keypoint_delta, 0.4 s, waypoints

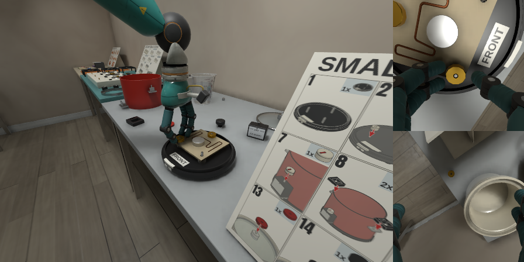R 499 -28 -41, 0 100 0, -16 0 99, 126, tips 0 -75 146, 12 74 147, -12 74 147. L -47 212 362, 0 100 -1, -52 -1 -85, 31, tips 0 24 146, 12 -23 146, -12 -24 147. Base. Head 36 29. Camera 272, 0 48 88, 100 0 0

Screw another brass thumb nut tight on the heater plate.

R499500500501500501501500501 L503501500542499500457500499t500500500i500501500m500499500 B500500500 E500500
